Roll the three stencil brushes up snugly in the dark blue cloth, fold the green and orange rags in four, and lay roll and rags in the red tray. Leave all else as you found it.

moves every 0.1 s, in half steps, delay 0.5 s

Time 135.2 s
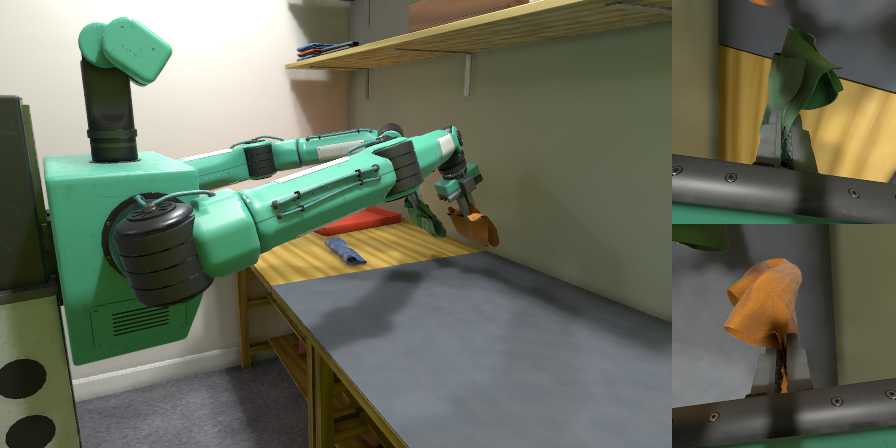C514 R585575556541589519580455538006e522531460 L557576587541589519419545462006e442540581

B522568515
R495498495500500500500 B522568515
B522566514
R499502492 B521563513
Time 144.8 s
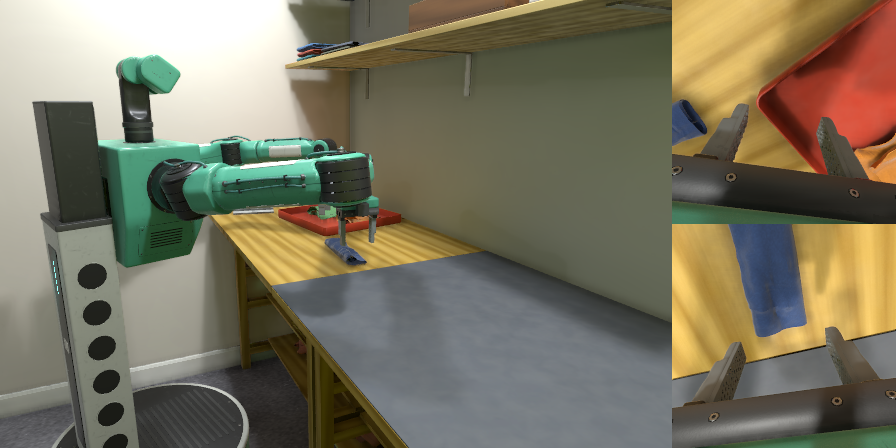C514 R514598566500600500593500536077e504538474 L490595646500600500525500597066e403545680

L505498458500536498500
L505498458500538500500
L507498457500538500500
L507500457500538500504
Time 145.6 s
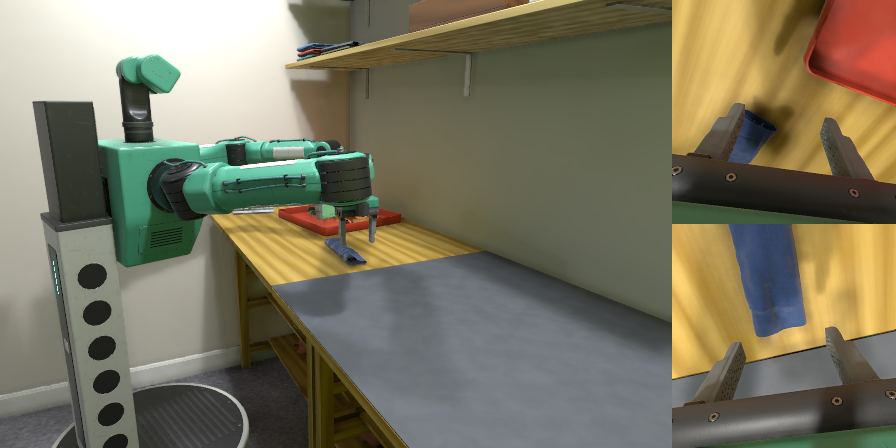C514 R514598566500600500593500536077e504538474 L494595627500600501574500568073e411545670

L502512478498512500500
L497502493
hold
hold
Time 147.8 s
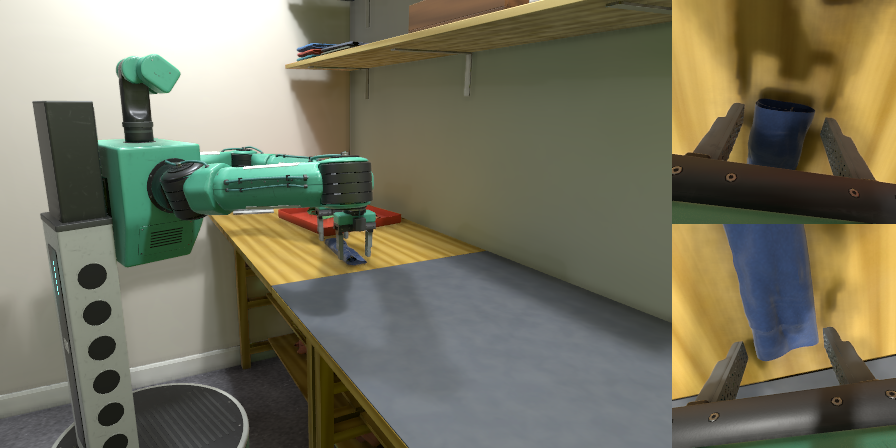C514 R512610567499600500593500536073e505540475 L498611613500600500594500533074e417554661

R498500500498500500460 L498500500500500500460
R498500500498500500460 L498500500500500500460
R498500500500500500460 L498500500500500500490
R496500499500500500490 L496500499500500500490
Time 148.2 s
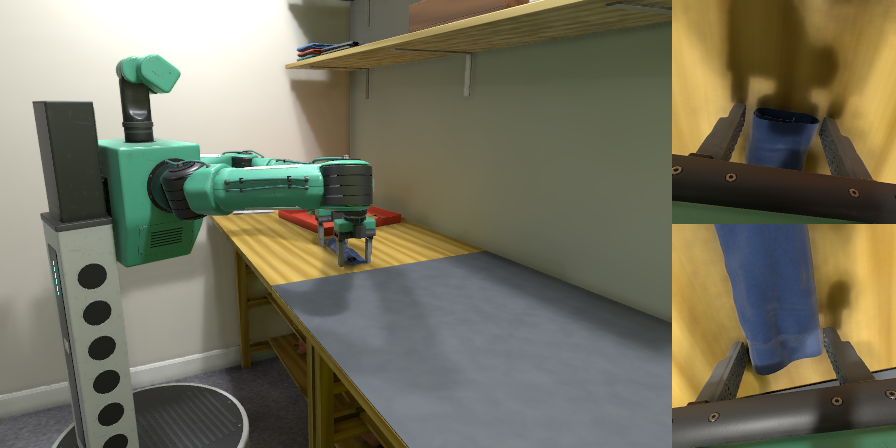C514 R512614567500600500593500536073e505541476 L497615613500600500594500533071e417556661

R498500500500500500490 L498500500500500500490
R498500500500500500490 L498500500500500500490
R496500499500500500490 L498500500500500498490
R498500500500500500490 L498500500500500500490
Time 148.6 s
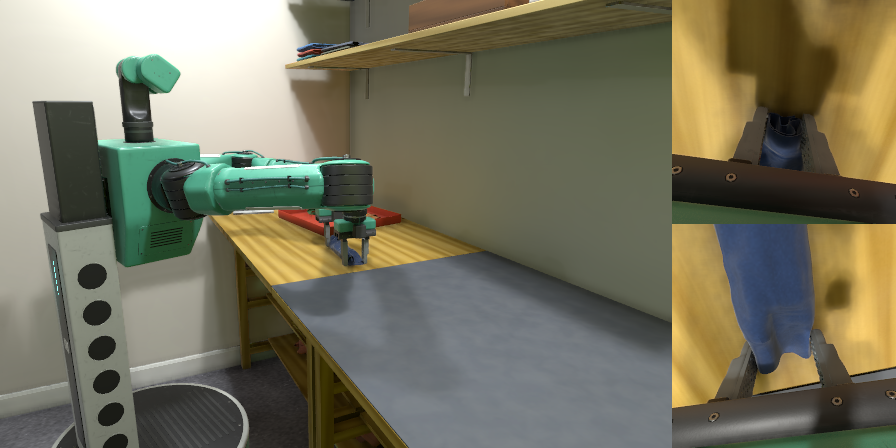C514 R512614567500600500593500536038e506541476 L498615613500600500594500533032e417556661

R498500500498500500490 L498500500500500500491
R498500500498500500494 L500500502500500500492
R498500500500500500495
L498500502500500500495
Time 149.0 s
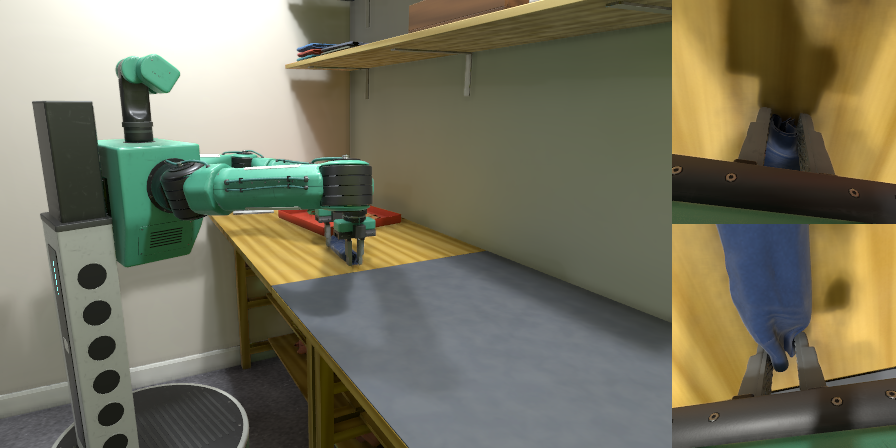C514 R512614567500600500593500536021e505541476 L498615613500600500594500533019e417556661

hold
hold
R498500500498500498490
hold
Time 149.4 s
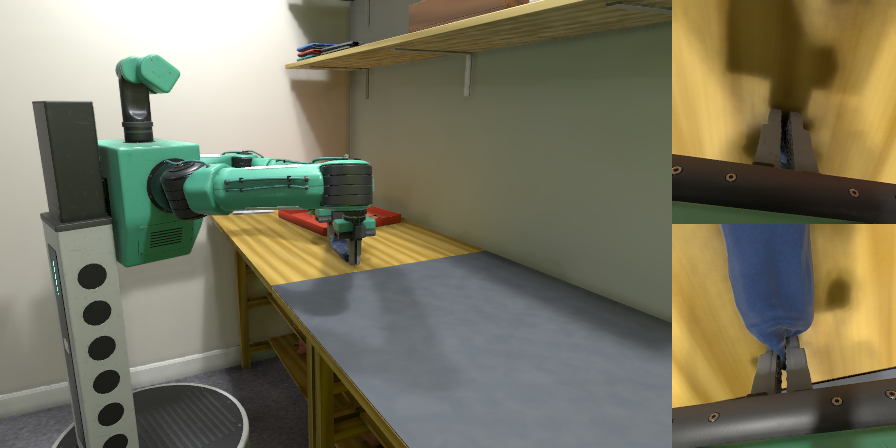C514 R512614567500600500593500536006e506541476 L498615613500600500594500533007e417556661

R498500500500500500500
hold
hold
R497474504 L496474501
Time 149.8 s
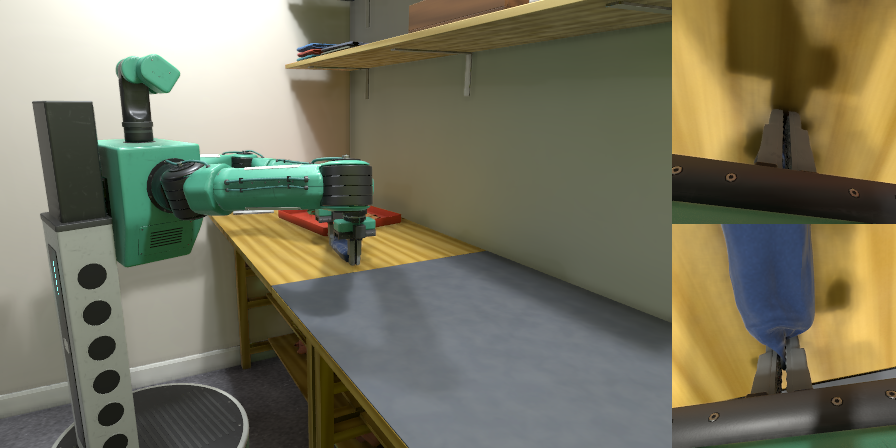C514 R512614567500600500593500536004e506541476 L498615613500600500594500533004e417556661

R497448506 L495448505
R494430511500498500500e502492502 L492428509e497458506
R493424519e503472517 L489424516500498498500
R488436545500496500500e513460545 L483436542500496500500
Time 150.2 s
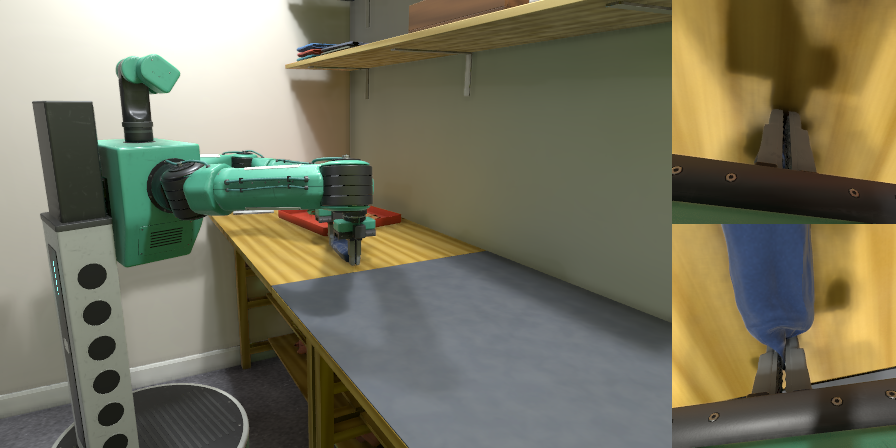C514 R512614567500600500593500536004e506541476 L498615613500600500594500533004e417556661

R483452574500494500500e522462573 L472456566500494500500
R478476596500492500500e526470596 L465476587500492500500
R474492605500490500500 L461490597500490500500
R474498605500490500500 L461496599500490500500
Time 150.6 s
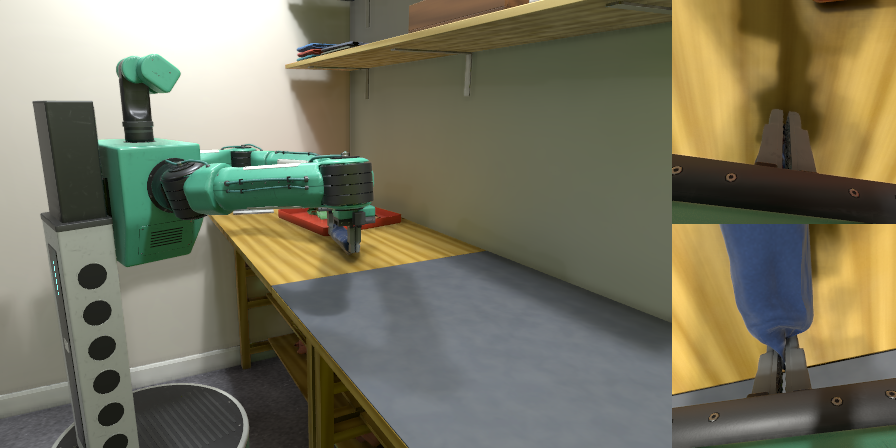C514 R512601569500600500593500537004e506538477 L497602615500600500594500534004e416548663

R476498605502490498500 L461498597500490500500e450500554
R476498605502490498500 L459498596500492500500
R474498605502492500500 L459496596500492500500
R474498605500492500500e495494611 L461498599500490500500
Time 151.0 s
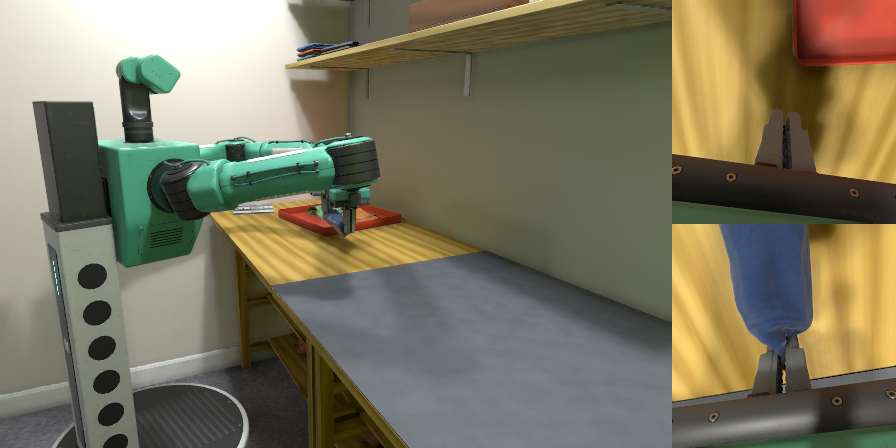C514 R508595585500600500591500541004e509532490 L491596630500600500592500538004e410546672

R474498605500490498500e489496612 L461498599500490500500
R474498605502490498500e483500609 L461498597500490500500
R476498605502490500500 L461498597500490500500
R476498605502490500500 L461498597500490500500e453500528
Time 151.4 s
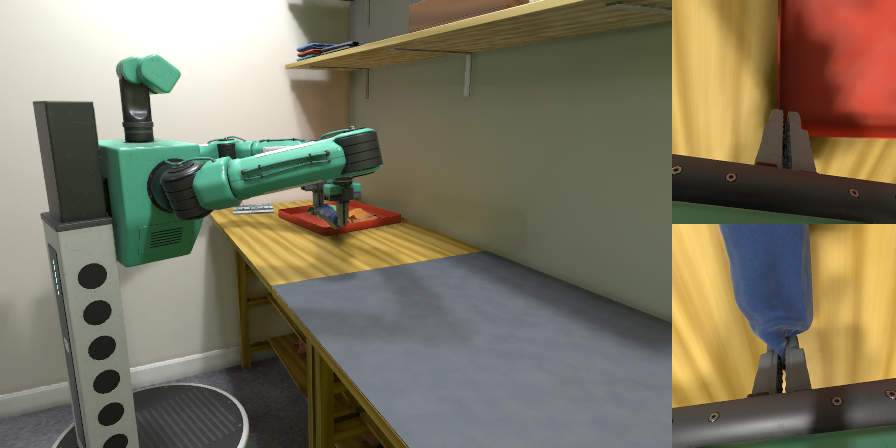C514 R503595608500600499588500548004e512529513 L483596651500600500590500544004e397546685

R476500605502492500500 L461498599500492500500e457500525
R474498603500492498500 L461498597502492500500e460502522
R476502595500490498500 L464502589502490500500e467502517
R482514572502492498500 L472514568
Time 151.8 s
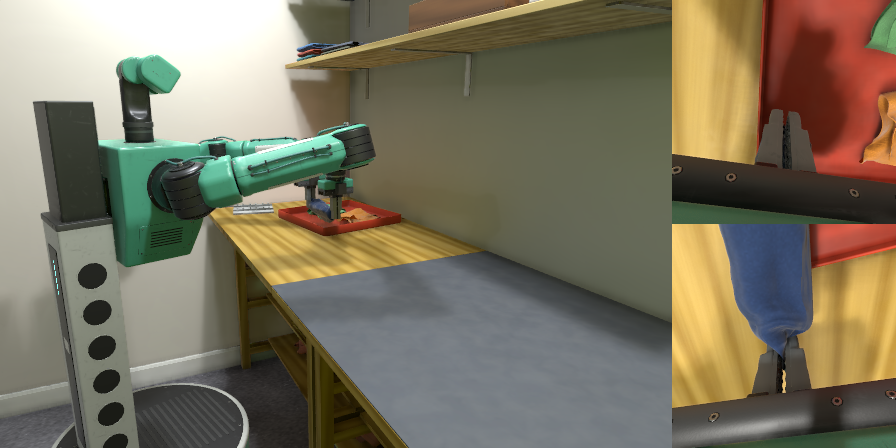C514 R497595634500600499584500555004e508528543 L474596676500600500585500552004e382547696

R490522547502496500500 L482520544500496500500
R497514520502498500500 L493512519
R499504504
hold
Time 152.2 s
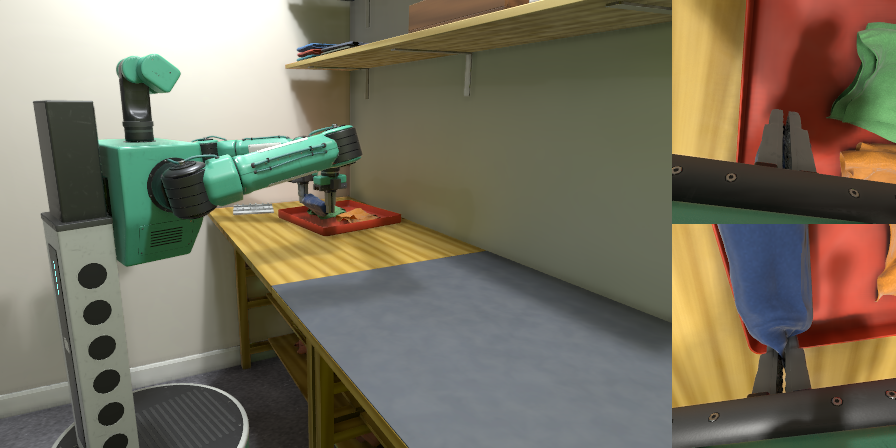C514 R492595657500600499580501560004e500530565 L465596697500600500582500558004e372547701

L499498496
hold
hold
R501498496 L501498496
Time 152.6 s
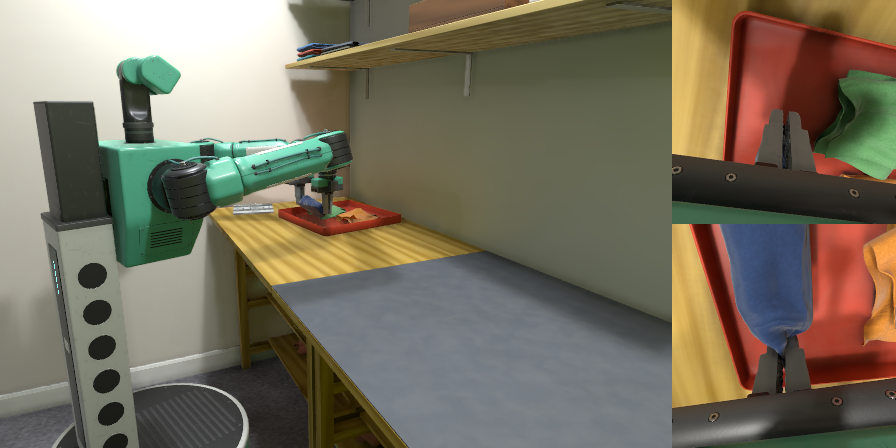C514 R491599663500600500579500562004e497533571 L463599703500600500581500559004e369548702

hold
R501498496 L501498496
hold
hold
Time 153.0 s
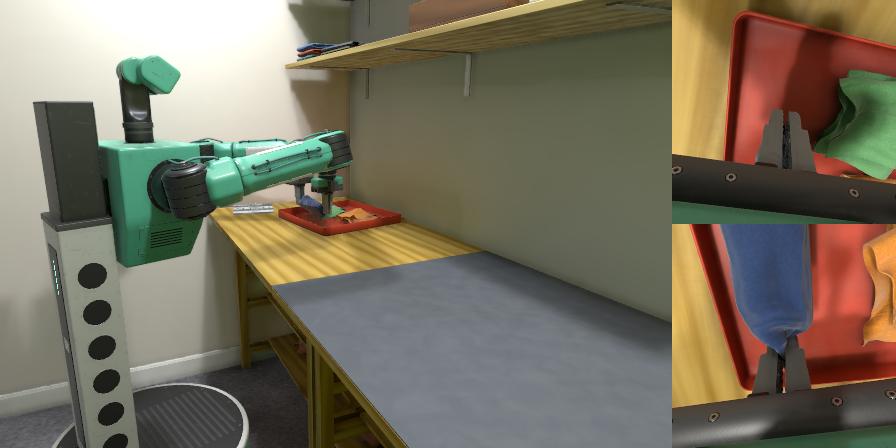C514 R491599663500600500579500562004e497533571 L463599703500600500581500559004e369548702

R499516504 L499516504
R498536510 L500534512
R498546512 L500544512
R499542508 L501544508
R500538502 L499538504
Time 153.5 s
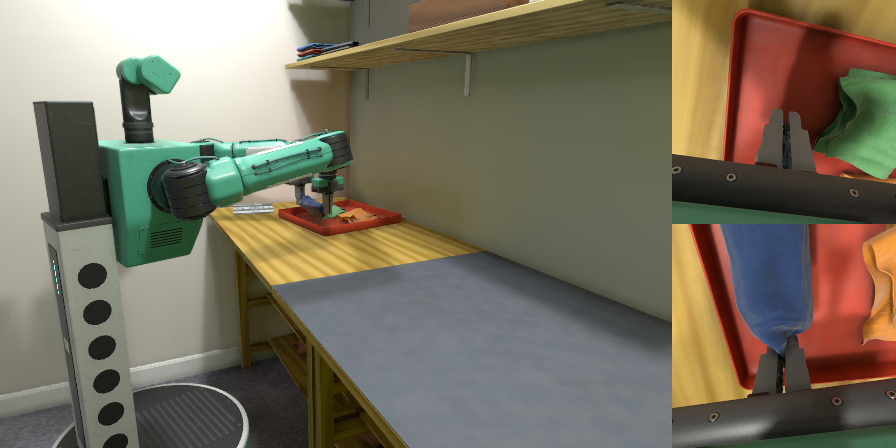C514 R491599663500600500579500562004e497533571 L463600703500600500581500559004e369549702

R500530498500500500529 L498530500500500498529
R498516498 L498516498
hold
R498498498
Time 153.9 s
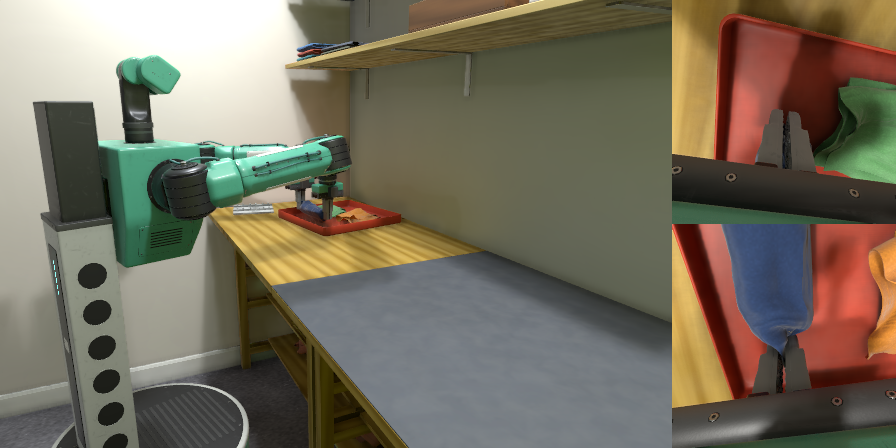C514 R491605665500600500579500562004e496537573 L463606705500600500581500559004e370552702

hold
hold
hold
hold
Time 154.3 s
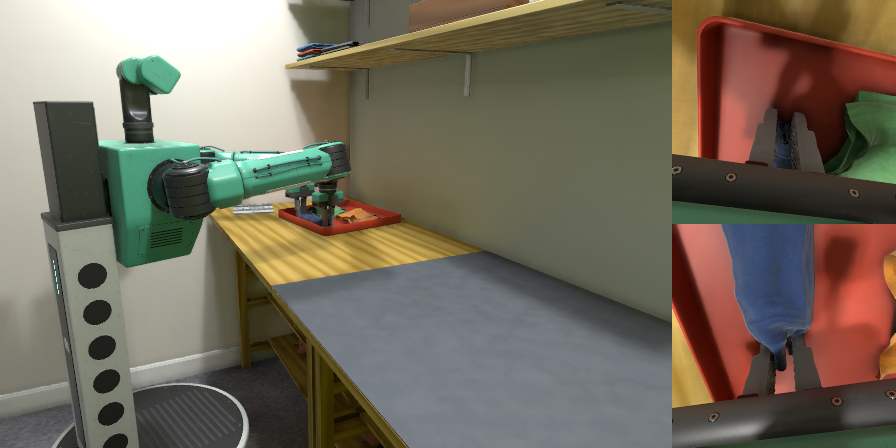C514 R491612666500600499579501562027e496541574 L463613706500600500581500559025e369556702

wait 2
R500476498 L500476498e509482497
R500454498500502500503 L500452498502500500504e509472497
R499432496 L499432494
R497422491500500500517 L497424491500500500515
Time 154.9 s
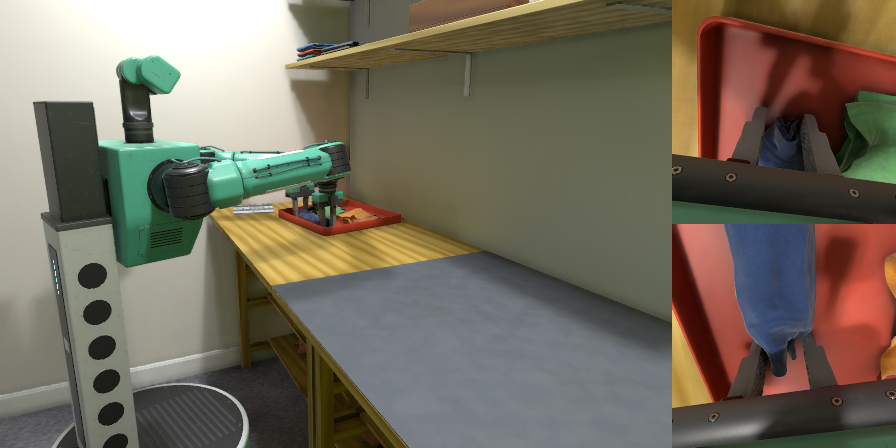C514 R491612666500600500579500562033e496541574 L463613706501600500581500559033e369556702

R496414487 L496414487
R495414483500500500535 L495412481500500500518
R495412479e499454484 L494412477e508458491
R496416477500500500534e499456484 L494416477500500500508e508458491
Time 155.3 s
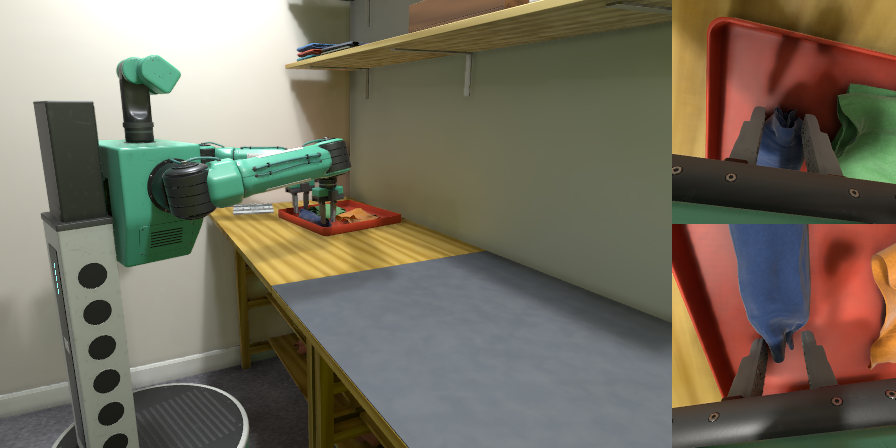C514 R491604666500600499579501561033e496537573 L464604705500600501581499559037e369551702

R495432481e498468487 L495432479e510468491
R496454485 L496452485
R497476491 L499476492
R499492496 L498492498
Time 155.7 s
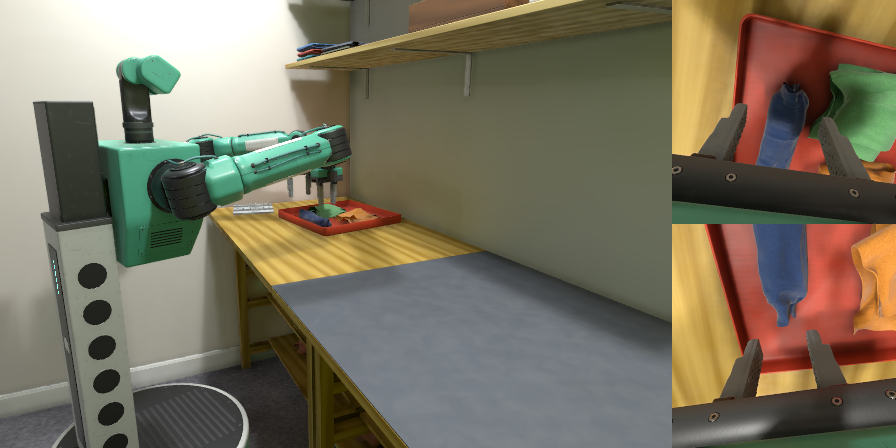C514 R490586663500600500579500561064e496527570 L463586702500600501581499559069e369542702

hold
hold
R518510511505500493487
R540522527511500486463
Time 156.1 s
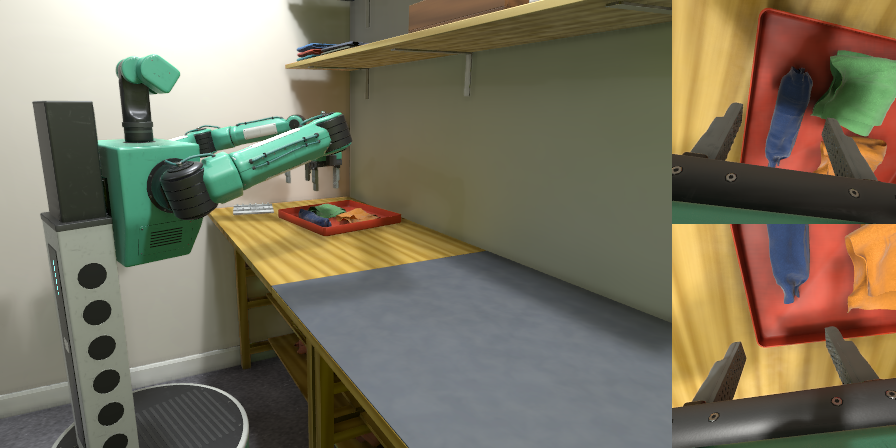C514 R489575660500600500579500561077e496521567 L462575699501600501581499559077e370537701

R558536542513500482500
R570542553516500476473
R578544556517500472500
R576544556517500472481
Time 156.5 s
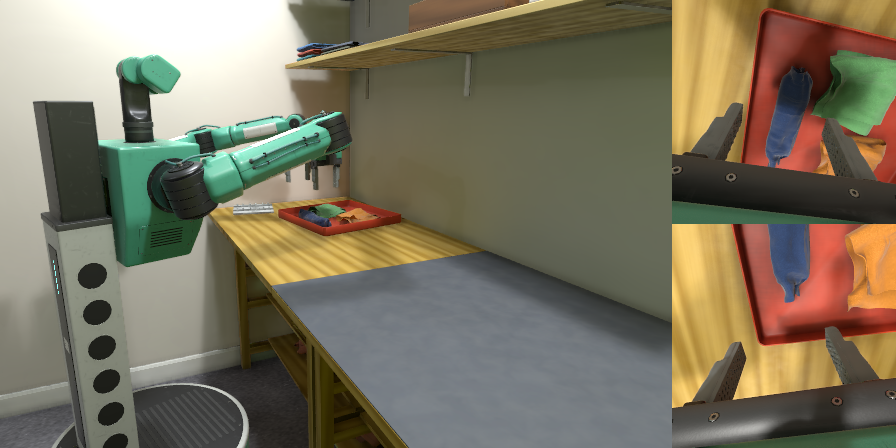C514 R491576661502600501579498561065e496521567 L462575699500600500581499559077e370537701

R570550551516500476500
R560558543513498482500
R544566528508498487500
R524570516
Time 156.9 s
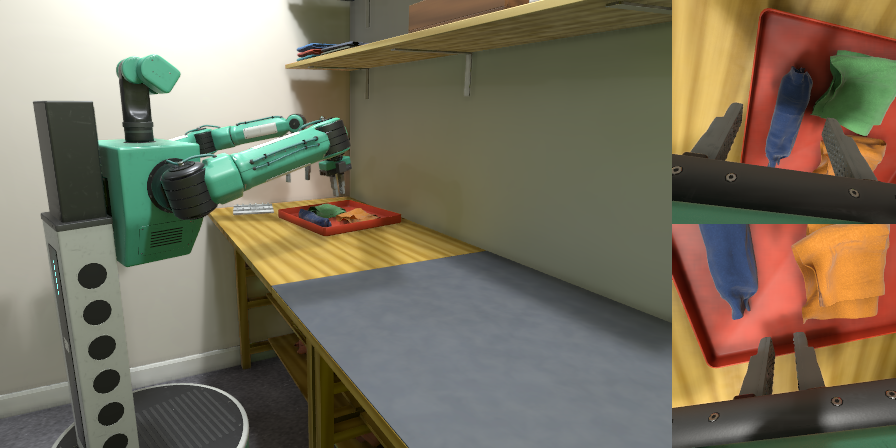C514 R505585672518598512577479560017e494526572 L462575699500600500581499559077e370537701

R509564506
R498552498
R490534490
R484522487502500500500
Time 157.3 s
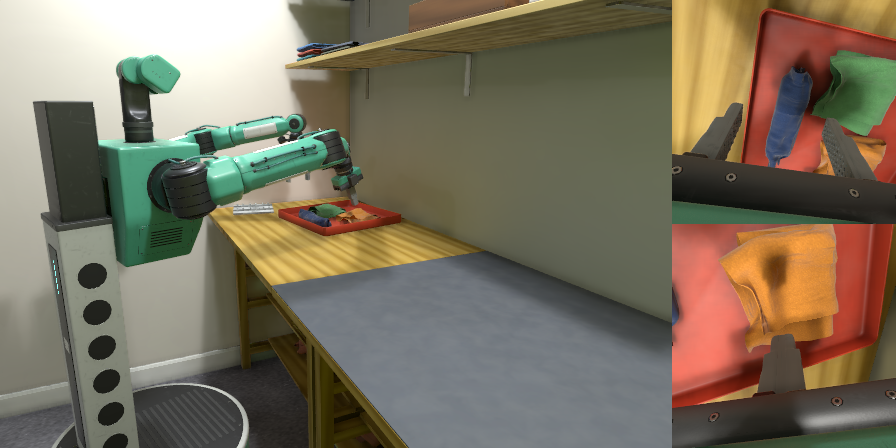C514 R518598682530593520573464558000e492535578 L462575699500600500581499559077e370537701

R480508484
R479502482
R477498482e503486494
R478494484e503490496
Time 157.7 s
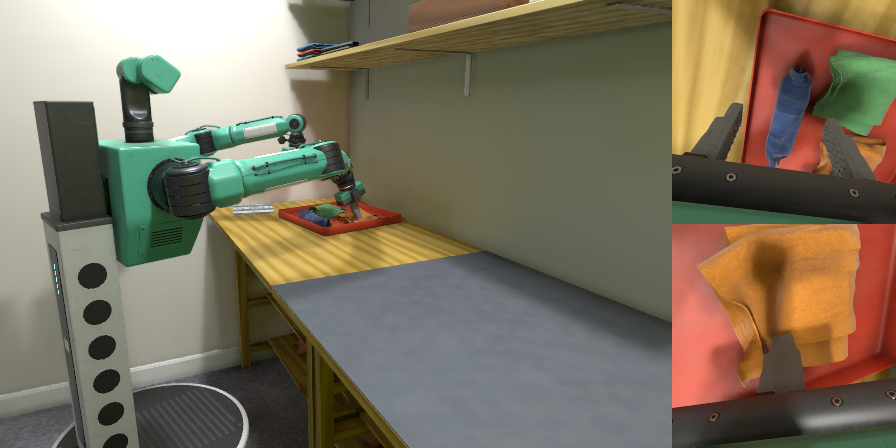C514 R519610682531593521573463558000e492541579 L462575699500600500581499559077e370537701

R484476489e501486496
R491456492500500500510e500484498
R490440490498500502509e499476496
R482432485497500506536e499470494
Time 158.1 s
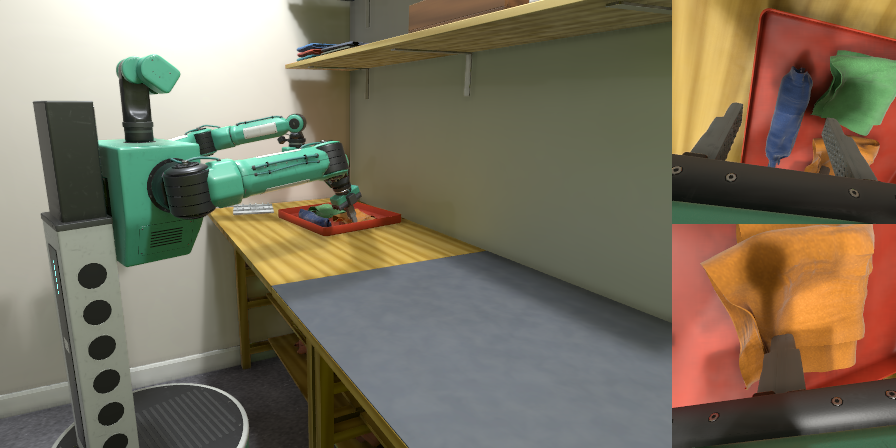C514 R514611679531593522573462557000e494539576 L462575699500600500581499559077e370537701

R472422475494500511500
R461416465489500516540
R456414460486502520533
R458416462486502520528
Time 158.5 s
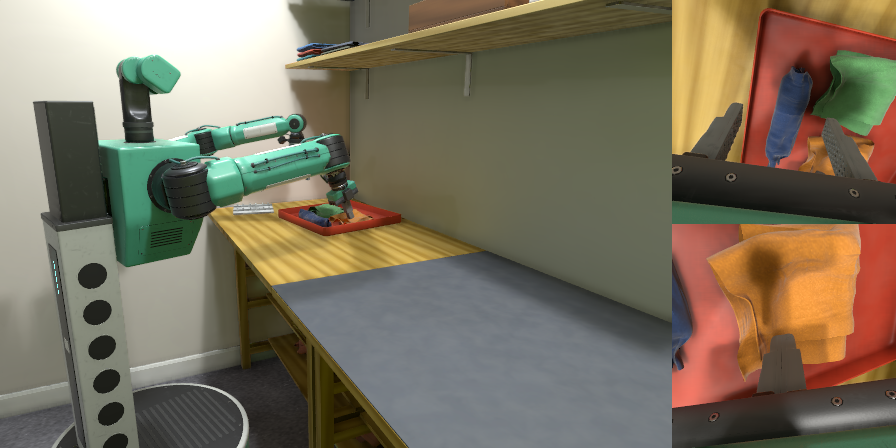C514 R512603677531593521573463558008e495534574 L462575699500600500581499559077e370537701

R465432468489500516500
R474452475492500513500
R486474485
hold
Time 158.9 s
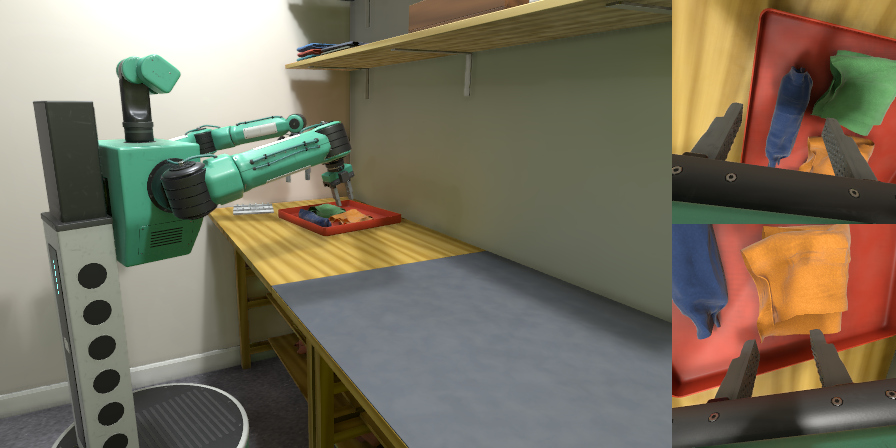C514 R504586671521597514576475559064e495525570 L462575699500600500581499559077e370537701

R498498498
hold
hold
hold
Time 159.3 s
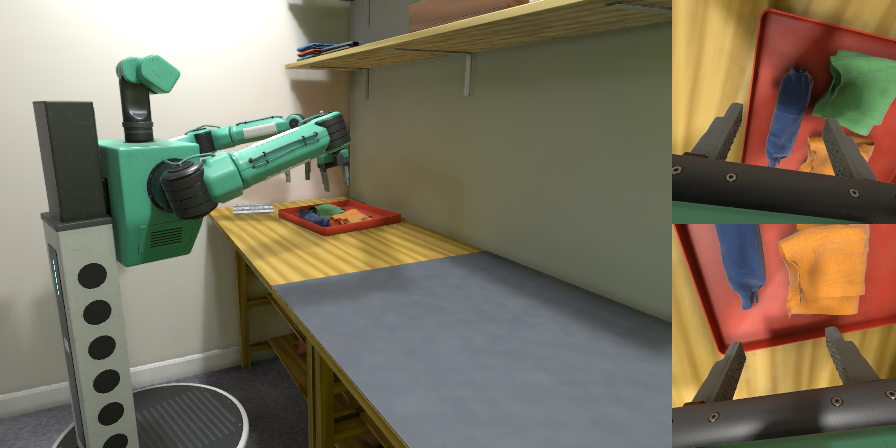C514 R499575666512599508578486561077e495521568 L462575699500600500581499559077e370537701

hold
hold
hold
hold
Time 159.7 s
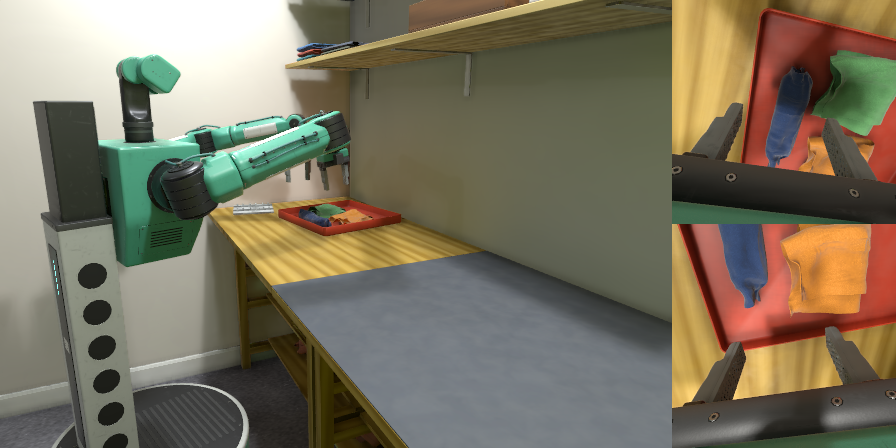C514 R499575666512599508578486561077e495521568 L462575699500600500581499559077e370537701

hold
hold
hold
hold
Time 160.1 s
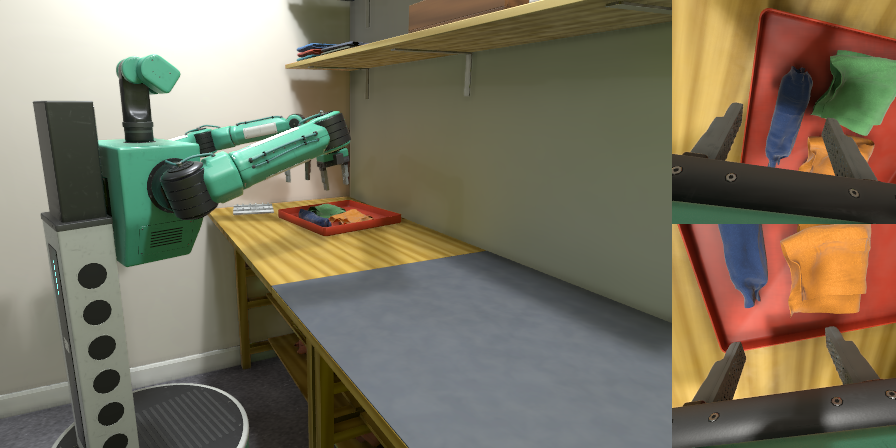C514 R499575666512599508578486561077e495521568 L462575699500600500581499559077e370537701

done
